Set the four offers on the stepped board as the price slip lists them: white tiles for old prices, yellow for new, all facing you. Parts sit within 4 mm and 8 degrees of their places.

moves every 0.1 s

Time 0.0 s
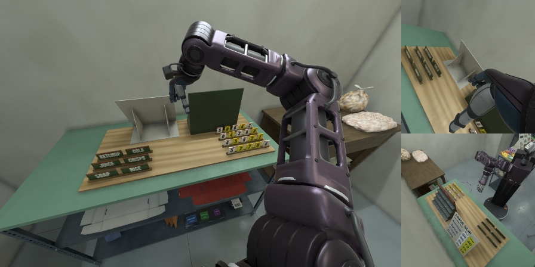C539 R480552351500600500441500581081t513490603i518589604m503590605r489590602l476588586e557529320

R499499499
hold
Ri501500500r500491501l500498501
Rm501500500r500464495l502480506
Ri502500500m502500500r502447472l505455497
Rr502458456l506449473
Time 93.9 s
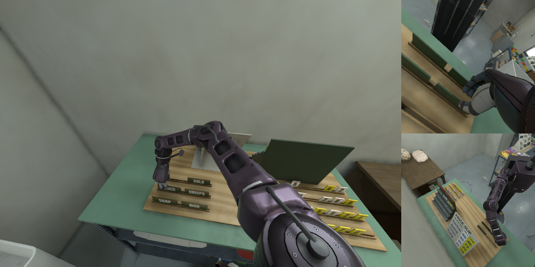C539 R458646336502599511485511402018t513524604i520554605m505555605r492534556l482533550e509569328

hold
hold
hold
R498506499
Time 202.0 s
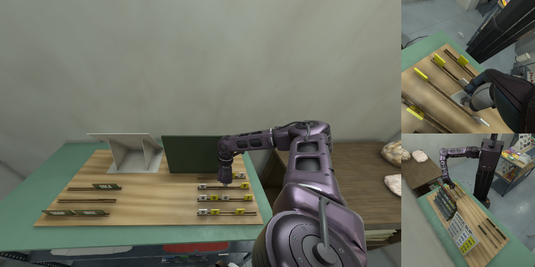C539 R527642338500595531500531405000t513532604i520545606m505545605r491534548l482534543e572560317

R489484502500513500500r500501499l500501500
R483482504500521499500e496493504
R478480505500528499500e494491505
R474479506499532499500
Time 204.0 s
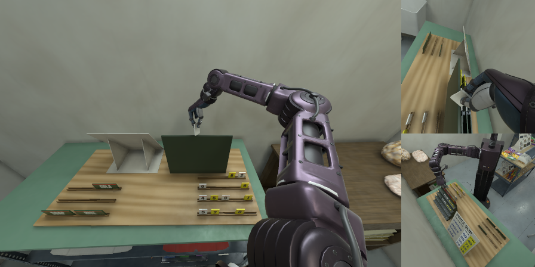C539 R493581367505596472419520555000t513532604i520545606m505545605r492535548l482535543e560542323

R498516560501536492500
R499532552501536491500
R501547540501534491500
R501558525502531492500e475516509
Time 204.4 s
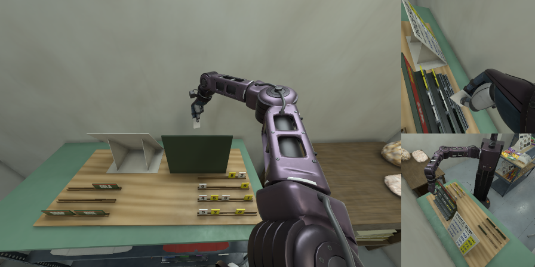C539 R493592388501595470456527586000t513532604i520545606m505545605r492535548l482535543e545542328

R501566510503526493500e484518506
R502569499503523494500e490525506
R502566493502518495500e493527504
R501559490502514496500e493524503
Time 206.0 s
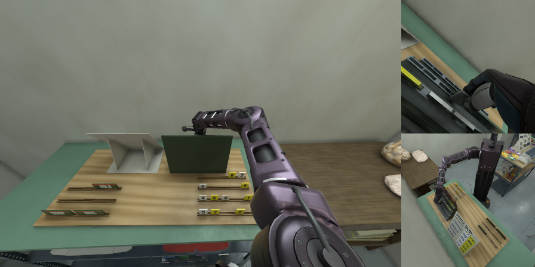C539 R494633390500597474497526597000t513532604i520544605m505545605r492536547l482535543e536558331

R500501504500499499500
R499501505
R499501504
R500500502
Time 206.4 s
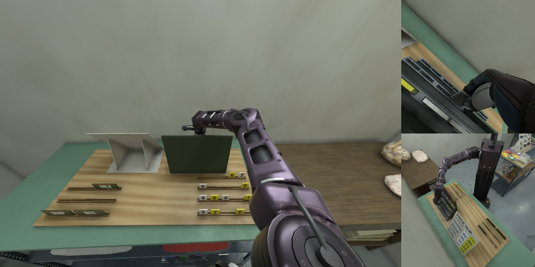C539 R494634392501596474497526596000t513532604i520544605m505545605r492536547l482535543e533559331

R500501500
R500502499
R500504499
R500504498
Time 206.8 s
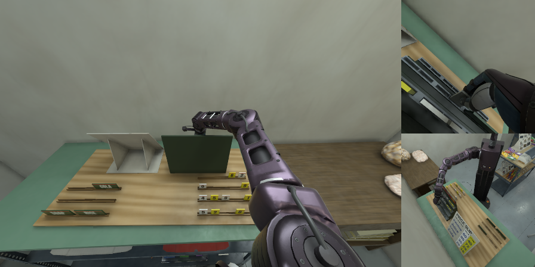C539 R494635392501596474497526596000t513532604i520544605m505545605r492536547l482535543e532560331

R500504498
R500503497
R500502496
R499502494
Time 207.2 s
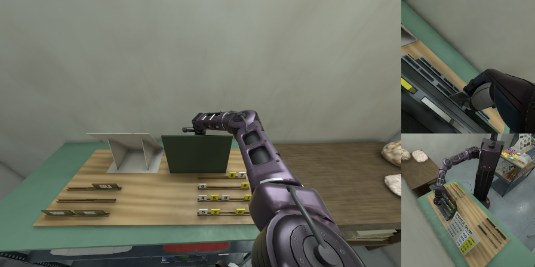C539 R494636392501597474497526596000t513531604i520544605m505544605r492536547l482535543e532561331

R499503493
R500502494
R500501495
R500500496t501509497
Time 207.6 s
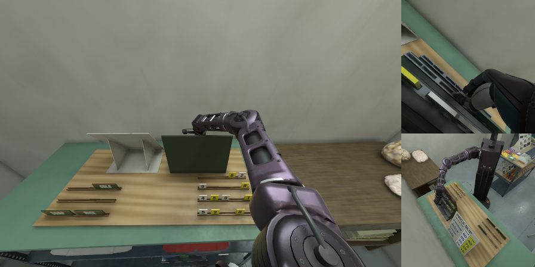C539 R494638390501597474497526596001t513531605i520544606m505544604r492536547l482535543e534561331

hold
hold
Ri499496498m500498499
Rt501504499i499498499m500499500
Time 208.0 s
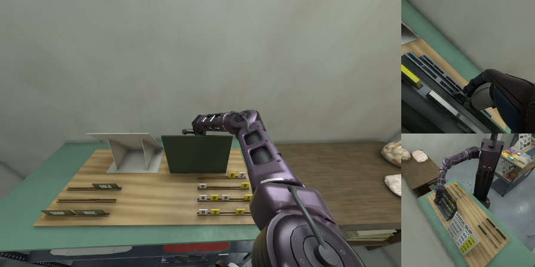C539 R494638390501597474497526596001t513531605i520544605m505544604r492536547l482535543e534561331

Rt500499500i500501500m500501500
Rt500497500i500502500m500502500
Rt500496500i500504500m500504500
Rt500493500i501510500m500508500r500499502l500499502
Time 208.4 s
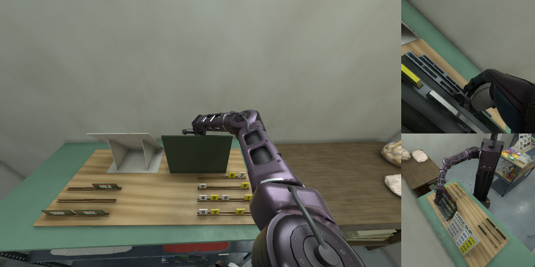C539 R494638390501597474497526596006t513528605i520547605m505546605r492536547l482535543e534561331

Rt500496500i500507500r500499503l500498503
Rt500499500r500497504l501498503
Rm500502501r500499505l500499504
R500494498
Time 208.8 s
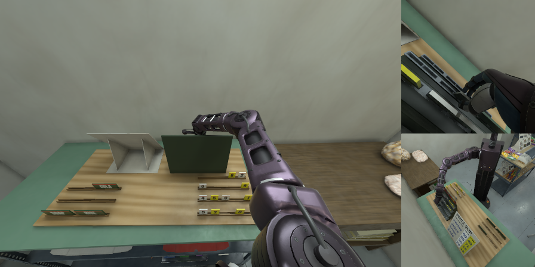C539 R494638390501596474497526596016t513525605i520554605m505553605r492534552l482533548e534561331

R499485499r500501503l500500503
R499471500r500500502
R499459501500498500500
R500447502500496501500e512474497
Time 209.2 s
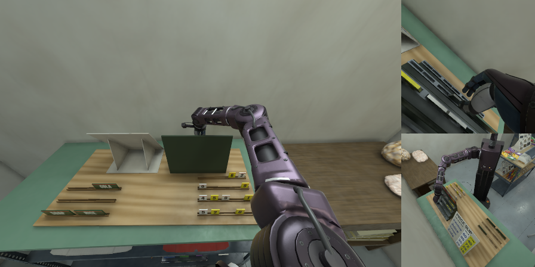C539 R494626391501597474495526596016t513525605i520554605m505554606r492534555l482533550e536556331

R500438502501494502500r500500501e513471497
R500432498501490502500e515471496
R500432493501486502500e517472494
R499437481501480502500e525477491
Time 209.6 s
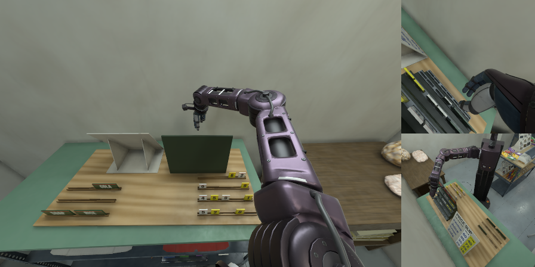C539 R494604391502597475483524596016t513525605i520554605m505554606r492534556l482533550e542545329

R500446468501473503500e533481488
R500461454501468503500e540492486
R500479445501465503500e541502485
R500495441500464502500e538508485
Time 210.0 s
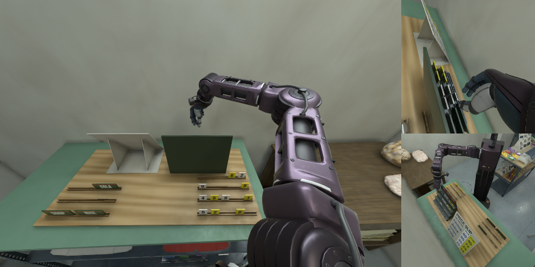C539 R494587373508598481442520579016t513525605i520554605m505554606r492534556l482533550e556540324

R500507440500464502500
R500515441499463502500
R500521443499463501500
R501526446498463501500t499499500i500501500m500501500
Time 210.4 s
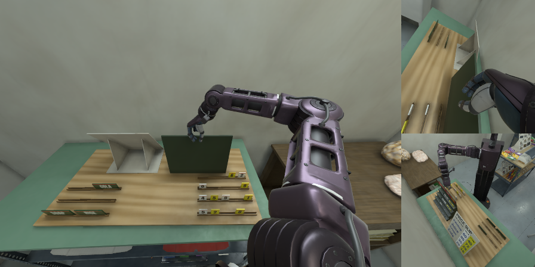C539 R494593351515598487411519542016t513525605i520554605m505554606r492534556l482533550e568545319

R501529450498464500500
R501532453499464500500
R501534456499463500500
R502535459499463500500e499507501
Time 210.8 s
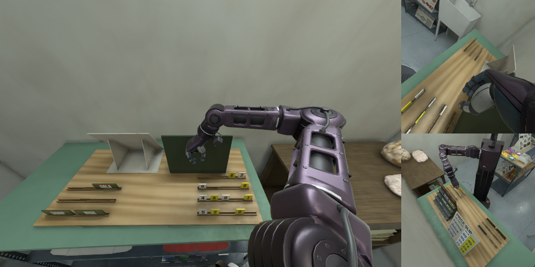C539 R495605334519598495402519494018t512524605i520555605m505555606r492534556l482533550e571550317

R502536462499464500500
R502535466500464501500
R503535469500464501500
R504534473500464502500
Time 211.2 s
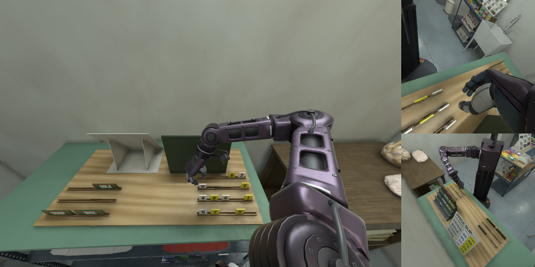C539 R497619321519598505416519449018t512524605i520555605m505555606r492534556l482533550e569553319

R504533476500464502500
R504532478500464503500e484508510
R504531481499464503500
R505532483499464503500
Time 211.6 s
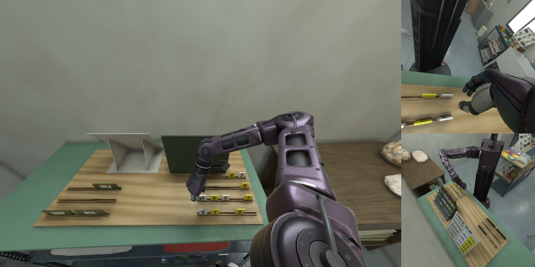C539 R498632314511599512449516415018t512524605i520555605m505555606r492534556l482533550e563557323

R505532485498464503500
R505531487498466503500
R504529490498470503500
R503526493498477502500e482511506
